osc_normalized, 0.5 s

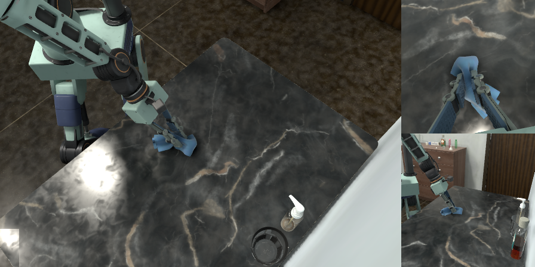R 301 322 25, 23 43 -87, 89 -45 1, 14. Camera 725 428 849, -47 -5 -88, 0 100 -5

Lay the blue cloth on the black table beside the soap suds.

[-0.108, 0.220, 0.000, 0.034, -0.014, -0.004, 0.80]
